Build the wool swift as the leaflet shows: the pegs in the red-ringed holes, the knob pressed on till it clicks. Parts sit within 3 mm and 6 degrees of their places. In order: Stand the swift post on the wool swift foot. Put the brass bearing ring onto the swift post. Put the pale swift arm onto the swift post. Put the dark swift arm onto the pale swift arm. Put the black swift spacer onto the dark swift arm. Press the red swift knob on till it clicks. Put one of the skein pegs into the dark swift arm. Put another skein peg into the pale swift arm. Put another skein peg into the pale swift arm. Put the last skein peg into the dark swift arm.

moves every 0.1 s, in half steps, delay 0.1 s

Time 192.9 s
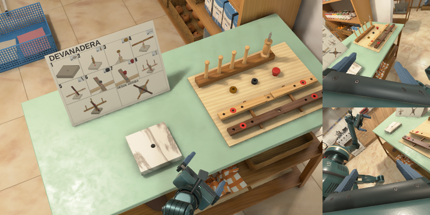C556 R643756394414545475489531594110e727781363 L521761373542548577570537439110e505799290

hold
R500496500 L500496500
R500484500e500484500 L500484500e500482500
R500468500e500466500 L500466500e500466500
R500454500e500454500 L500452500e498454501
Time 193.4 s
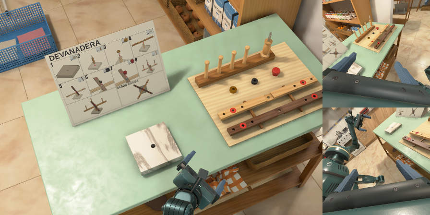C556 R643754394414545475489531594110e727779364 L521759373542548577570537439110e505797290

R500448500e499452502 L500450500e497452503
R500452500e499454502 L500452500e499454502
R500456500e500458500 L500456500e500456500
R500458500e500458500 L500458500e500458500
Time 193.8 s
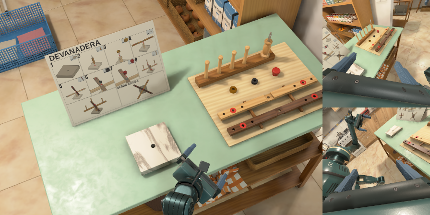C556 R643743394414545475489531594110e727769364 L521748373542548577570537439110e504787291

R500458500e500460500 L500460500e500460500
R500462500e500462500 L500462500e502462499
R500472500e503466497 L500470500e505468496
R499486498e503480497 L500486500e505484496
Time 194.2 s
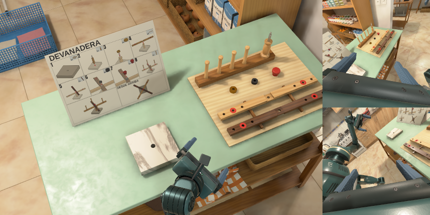C556 R643734394414545475489531594110e727760364 L521739373542548577570537439110e504778291

hold
R501500502
hold
hold
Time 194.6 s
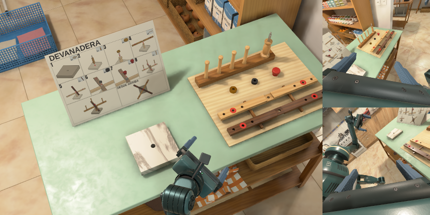C556 R643734394414545475489531594110e727758363 L521738373542548577570537439110e505776290

hold
B501502501
B504505504
B508510508
B512514511
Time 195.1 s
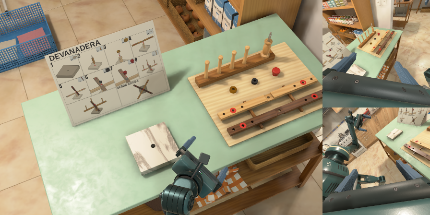C556 R642733394414545475488531594110e726758365 L520738373542548577571537439110e504776290

B515519514
B519523517
B521526520
B523529522
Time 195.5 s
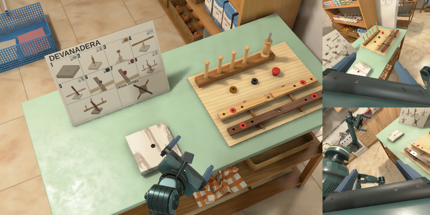C556 R629733401415545471484531594110e714758374 L509738374538548579573537442110e496776291

B525532524
B528534526
B529536528
B530538529
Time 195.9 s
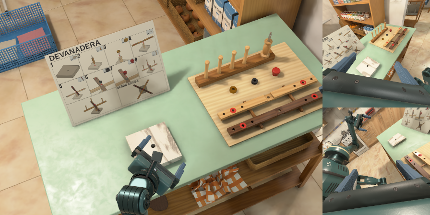C556 R606733410418545465478531592110e693758391 L488738376533548582577537448110e482776291

B530539529
B530539529
B530538529
B530537529
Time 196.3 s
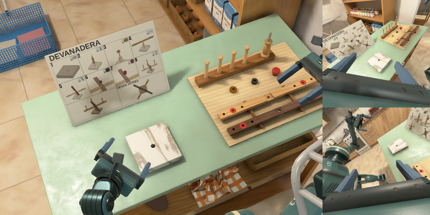C556 R581733419421545459471531590110e666758408 L466738375526548584581537454110e464776290

B529536528
B526534525
B525532524
B523528522
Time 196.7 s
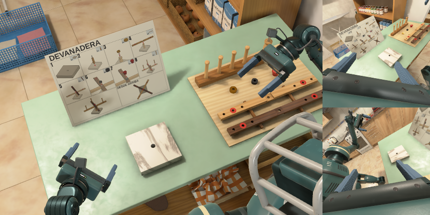C556 R550733427425545451462531587110e639758422 L440738372518548586585537462110e448776288

B520525520
B517522517
B515518514
B512514510
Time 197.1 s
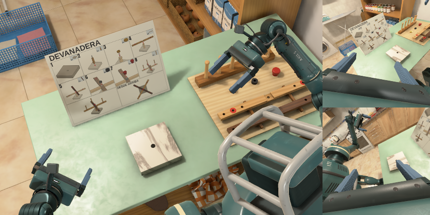C556 R530733430428545447457531585110e619758431 L423738369513548587587537467110e436776285

B508509507
B504505504
hold
hold
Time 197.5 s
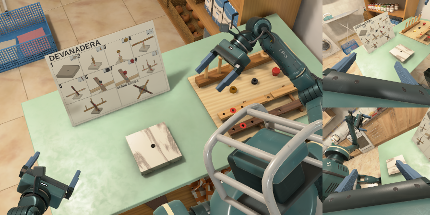C556 R522733431429545445455531584110e611758434 L416738368511548587588537469110e432776284

hold
hold
hold
R510508512502506499500
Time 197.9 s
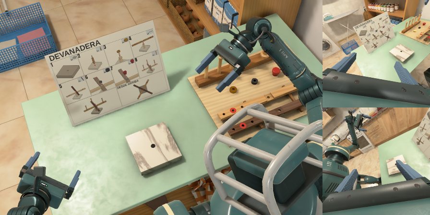C556 R522733431429545445455531584110e611758434 L417738368511548587588537469110e432776284

R520518527503514497495
R535530544503524497500
R545540556505530496493
R552546566507534494500
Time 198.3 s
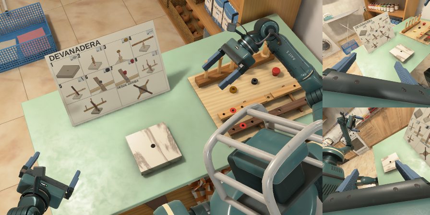C556 R527738438424547456467530590102e617759433 L416738368511548587588537469110e432776284

R555548568507534494496
R555548568507536494500
R555548569507536494497
R555548569507536494500
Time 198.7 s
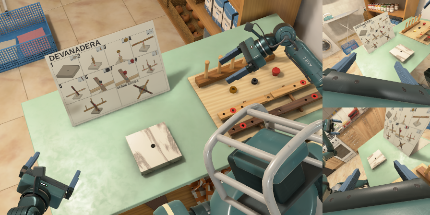C556 R539749454417553480493526596095e632762427 L417738368511548587588537469110e432776284

R557548569507536494496
R557548569506536492500
R557548569506536492497
R560548570507536494500
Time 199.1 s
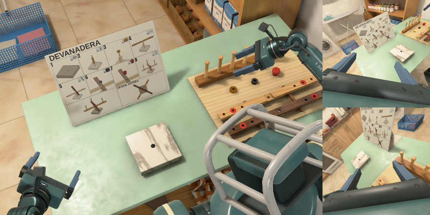C556 R551759469418557505521521596088e643762420 L417738368511548587588537469110e432776284

R562546570507536494496
R561546568507536494500
R561548568507536494496
R562548570507536494500
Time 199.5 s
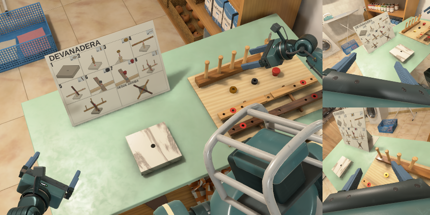C556 R564770484425560529546515587080e651762414 L417738368511548587588537469110e432776284

R562546570507538494497
R561546568507538494500
R563546567507536494496
R565548569507536494500
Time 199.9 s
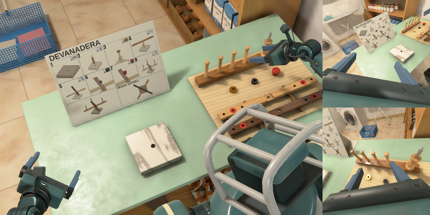C556 R577780499439561551569509572073e654762411 L417738368511548587588537469110e432776284

R563546567507536494497
R560544564507536494500
R556540559507534494500
R546532545505526495500
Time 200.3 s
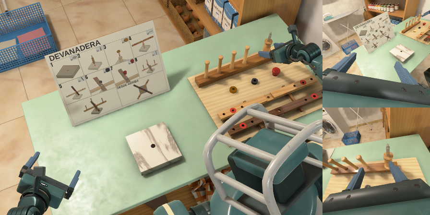C556 R591790514458560568586503551070e652764412 L417738368511548587588537469110e432776284

R532522530503518497500
R515510516503510497500
hold
hold
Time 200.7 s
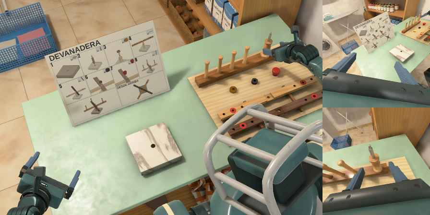C556 R597794520467560573591500541070e650767413 L417738368511548587588537469110e432776284

R500500500
R499502502500500500494
R495510510
R491520521499500502487
R486530531
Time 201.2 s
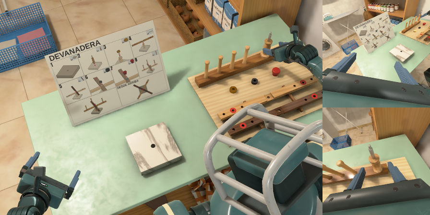C556 R596795521467560573591499541064e649767413 L417738368511548587588537469110e432776284

R481534537500500500495
R482532532
R489524526
R496514514
